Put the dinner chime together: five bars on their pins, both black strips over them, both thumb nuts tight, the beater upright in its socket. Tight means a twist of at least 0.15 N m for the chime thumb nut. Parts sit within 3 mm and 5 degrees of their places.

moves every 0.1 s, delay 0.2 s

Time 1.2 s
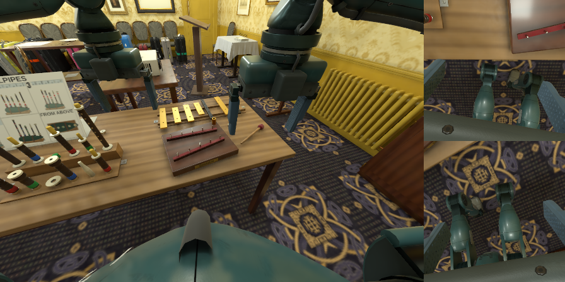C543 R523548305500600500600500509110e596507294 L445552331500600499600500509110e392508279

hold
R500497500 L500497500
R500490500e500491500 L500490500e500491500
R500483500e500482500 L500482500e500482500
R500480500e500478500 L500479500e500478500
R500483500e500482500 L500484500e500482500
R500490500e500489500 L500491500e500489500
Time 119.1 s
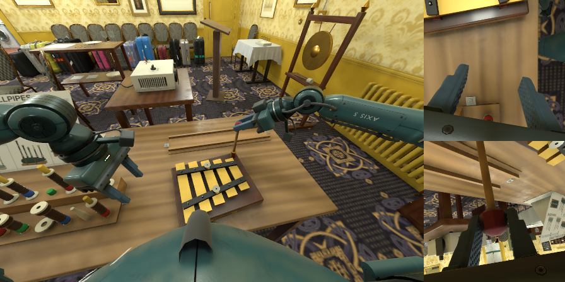C543 R519578350429563533457499410029e617544285 L448588295526597498492500400060e370526256

hold
R500501501
R499501501499500499500
R499501502
R499501502499500499500
hold
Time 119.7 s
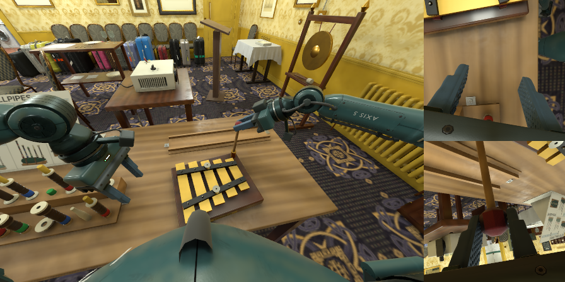C543 R519578350429563532457498410029e617544285 L448588295526597498492500400060e370526256

hold
hold
R500501500500500500515
hold
hold
hold
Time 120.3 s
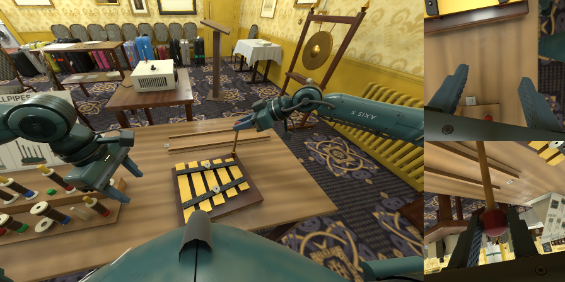C543 R519578350430564531457498410035e616544286 L448588295526597498492500400060e370526256

hold
hold
hold
hold
hold
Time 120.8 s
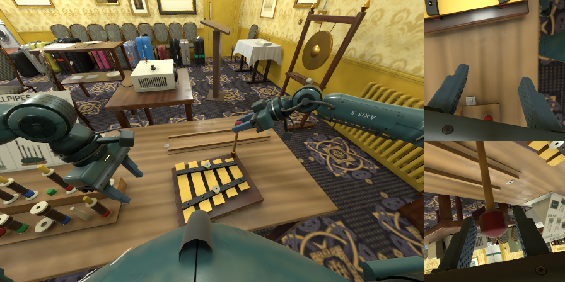C543 R519578350430564532457498410044e616544286 L448588295526597498492500400060e370526256

hold
hold
hold
hold
hold
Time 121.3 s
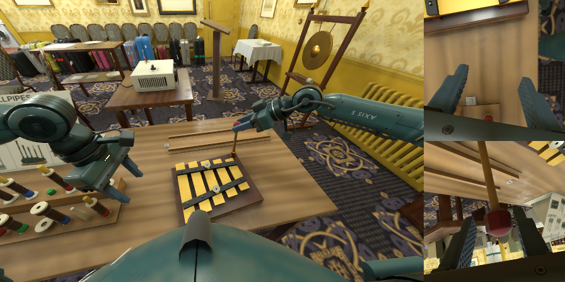C543 R519578350430564532457498410044e616544286 L448588295526597498492500400060e370526256

hold
hold
hold
R501498500
R508491497
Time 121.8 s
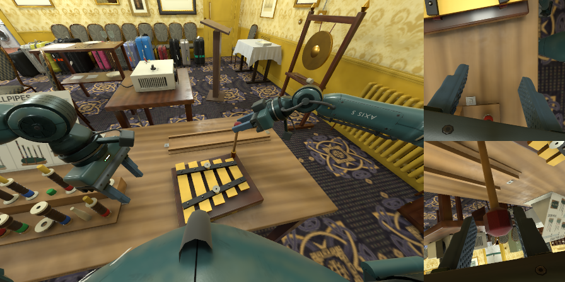C543 R519578350430564532457498410044e616544286 L448588295526597498492500400060e370526256

R517483493
R523476489
R526472488500500500530
R528470487
R529470487
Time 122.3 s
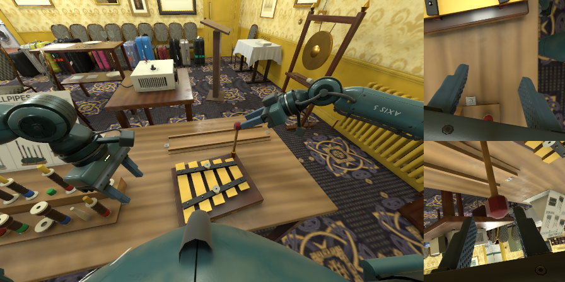C543 R525572348430564532457498410044e620543281 L448588295526597498492500400060e370526256

R526474489
R520480491
R511489495
hold
hold
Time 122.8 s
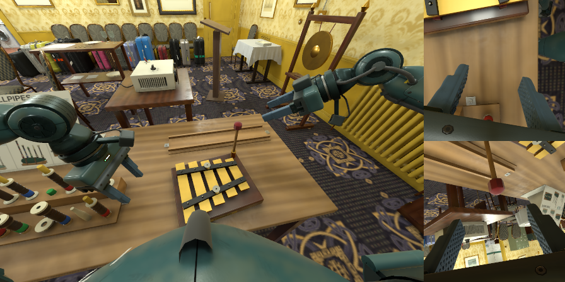C543 R538558341430564532457498410074e626540270 L448588295526597498492500400060e370526256

hold
hold
hold
hold
hold
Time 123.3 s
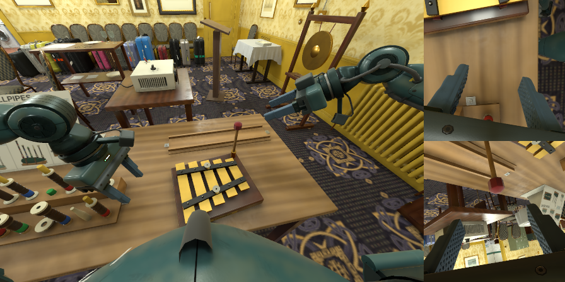C543 R539557341430564532458498409074e626540269 L448588295526597498492500400060e370526256

hold
hold
hold
hold
hold
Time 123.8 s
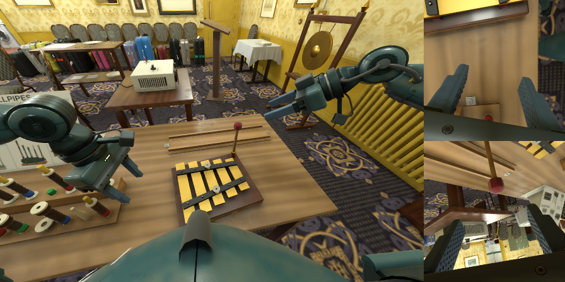C543 R539557341430564532458498409074e626540269 L448588295526597498492500400060e370526256

done
